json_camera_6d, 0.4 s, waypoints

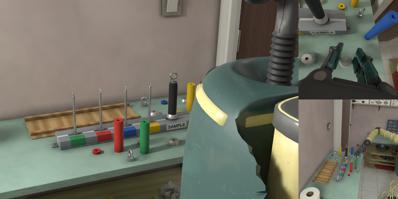R 200 77 1522, -4 58 81, 100 0 6, 39. Base. Camera 709, 2 -92 -38
{"arm": {"position": [0.200, 0.077, 1.522], "rotation": [-0.033, -0.814, 0.580, 0.998, -0.001, 0.056], "gripper": 0.039}, "base": [0.000, 0.000, 0.000]}

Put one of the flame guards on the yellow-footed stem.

{"arm": {"position": [0.179, -0.013, 1.493], "rotation": [-0.036, -0.813, 0.581, 0.998, -0.004, 0.056], "gripper": 0.037}, "base": [0.000, 0.000, 0.000]}
